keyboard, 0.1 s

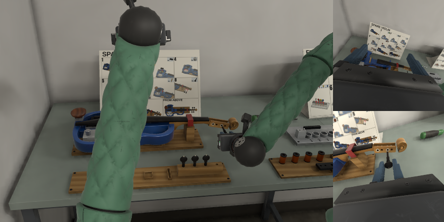R 218 582 907, -11 34 93, 99 0 12, 22. L -63 220 798, -7 36 93, 99 -6 9, 110. Base. Camera 1503, 1 47 88, 100 -1 0

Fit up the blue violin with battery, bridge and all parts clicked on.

R> f1 w1 x22
